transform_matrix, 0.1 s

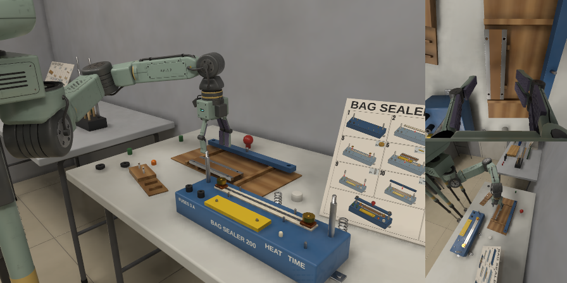R 694 -66 98, 0 0 -100, 100 -3 0, 76. Base. Camera 17 -796 462, 64 69 -33, 73 -69 -4
matrix: 0.035 0.999 0.001 0.694 0.999 -0.035 -0.004 -0.066 -0.004 0.001 -1.000 0.098; gripper: 0.076
base: 0.000 0.000 0.000

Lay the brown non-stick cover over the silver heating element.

matrix: 0.034 0.999 0.000 0.693 0.999 -0.034 -0.004 -0.066 -0.004 0.000 -1.000 0.061
